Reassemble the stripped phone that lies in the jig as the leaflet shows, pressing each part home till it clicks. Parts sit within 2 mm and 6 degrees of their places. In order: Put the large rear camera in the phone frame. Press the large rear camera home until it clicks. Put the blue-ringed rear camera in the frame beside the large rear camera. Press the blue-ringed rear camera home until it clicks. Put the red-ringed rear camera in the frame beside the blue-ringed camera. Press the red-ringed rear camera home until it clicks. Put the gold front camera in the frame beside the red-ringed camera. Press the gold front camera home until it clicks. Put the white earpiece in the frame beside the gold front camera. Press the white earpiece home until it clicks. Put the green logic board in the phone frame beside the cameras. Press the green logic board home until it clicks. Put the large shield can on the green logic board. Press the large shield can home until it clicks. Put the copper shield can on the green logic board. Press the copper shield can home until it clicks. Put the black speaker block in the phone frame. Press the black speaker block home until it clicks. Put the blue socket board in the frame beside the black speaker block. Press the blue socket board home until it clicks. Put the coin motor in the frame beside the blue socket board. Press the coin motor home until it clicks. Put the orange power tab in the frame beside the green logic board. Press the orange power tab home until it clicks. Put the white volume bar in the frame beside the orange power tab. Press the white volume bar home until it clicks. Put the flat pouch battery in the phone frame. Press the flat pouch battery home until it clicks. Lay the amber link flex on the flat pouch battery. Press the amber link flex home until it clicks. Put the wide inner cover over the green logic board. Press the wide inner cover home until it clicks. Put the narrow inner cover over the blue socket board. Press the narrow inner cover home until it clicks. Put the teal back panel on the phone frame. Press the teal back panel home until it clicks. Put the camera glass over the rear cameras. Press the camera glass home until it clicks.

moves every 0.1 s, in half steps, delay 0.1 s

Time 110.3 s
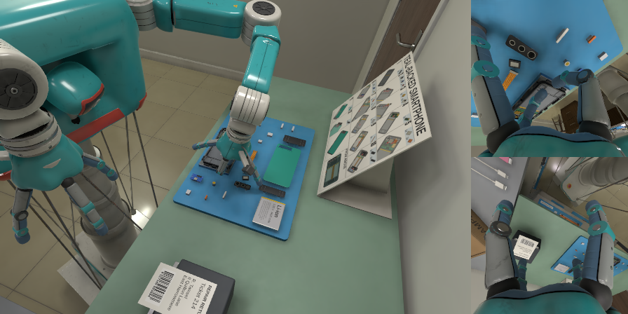C545 R441593312500600500560500580126t500427623i572500623m500572623r428500623e391550263 L501637374482598510450500413015t500514611i596500608m500486611r404500609e520568439

L513500503497536495500
L515500502497536495500
L515500500495536495500
L515500500494536493500
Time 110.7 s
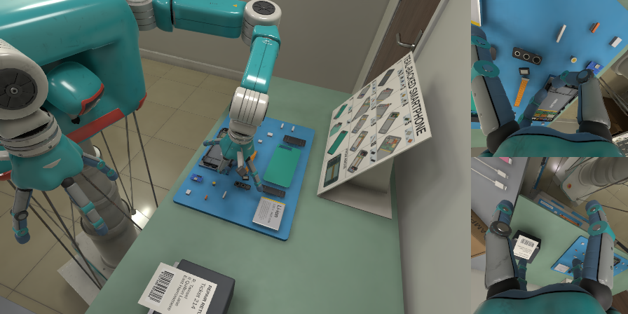C545 R442593312500600500560500580126t500427623i572500623m500572623r428500623e391550263 L505637374490599511426500432015t500514611i596500608m500486611r404500609e520567439

L513502503495536495500
L513502503493536496500
L513504503493536496500
L513504503495536497500
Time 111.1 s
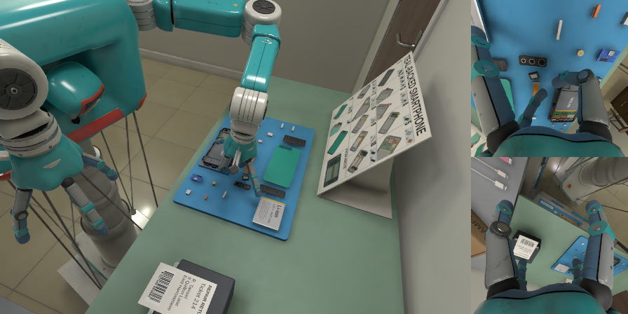C545 R442593312500600500560500580126t500427623i572500623m500572623r428500623e391550263 L508638374495600508412500452015t500514611i596500608m500486611r404500609e520567441

L515504500493536498500
L515506500493536498500t500503500m500497500
L515508502493536498500
L515512502493536498500
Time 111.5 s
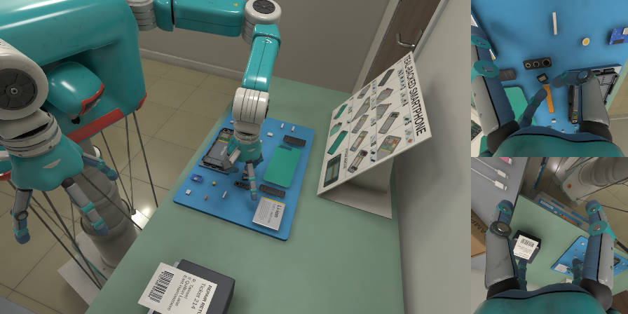C545 R442593312500600500560500580126t500427623i572500623m500572623r428500623e391550263 L512640374499600504403500478017t500516611i596500608m500485611r404500609e520568443

L511520501494532500500
L508524500494524500500
L504514501496512499500
hold
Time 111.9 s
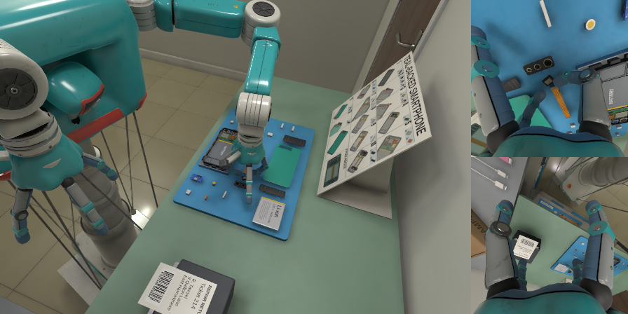C545 R442593312500600500560500580126t500427623i572500623m500572623r428500623e391550263 L515645374500600499400500499021t500517611i596500608m500483611r404500609e520570444

hold
hold
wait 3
L498502500500502500500
L498506500
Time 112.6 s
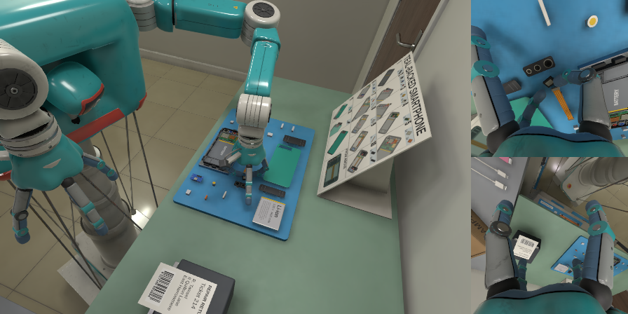C545 R441593312500600500560500580126t500427623i572500623m500572623r428500623e391550263 L514645374500600499400500499021t500517611i596500608m500483612r404500609e520570444

L498508500502500501500
L498506500
L498504500500500500500
L498502500
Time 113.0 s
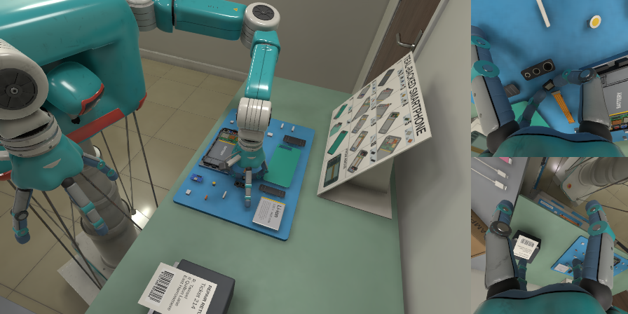C545 R442593312500600500560500580126t500427623i572500623m500572623r428500623e391550263 L514647374499600500400499499021t500517611i596500608m500483612r404500609e520571444

L499500502
hold
Lt500499499m500501499
Lt500498499i498500502m500503498r502500502
L500498500t500496500i500500501m500504500r499500500
Lt500496500m500504500
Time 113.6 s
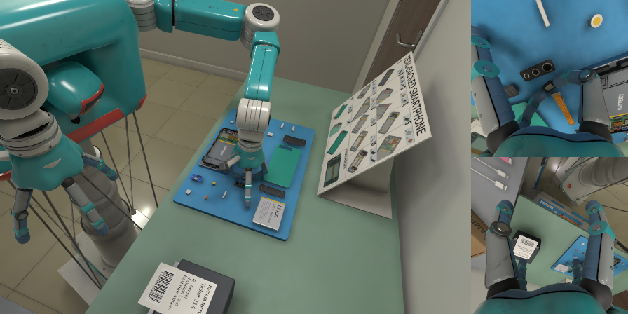C545 R441593312500600500560500580126t500427623i572500623m500572623r428500623e391550263 L514647374499600500400499499018t500516611i596500609m500484610r405500609e520571444

Lt500496501m500504501
Lt500500499m500501499
Lt500500499i499500500m500502498r501500501
Li499500501r501500501
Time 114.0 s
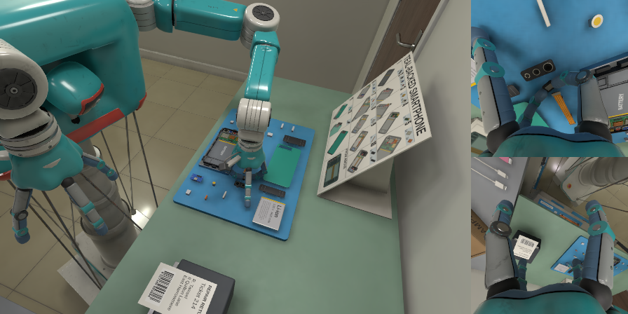C545 R441593312500600500560500580126t500427623i572500623m500572623r428500623e391550263 L514647374499600500400499499014t500514611i595500610m500486611r405500610e520571444

Lt500498499m500502499r502500501
hold
Li500500499r501500501
L498494500i499500500r503500502
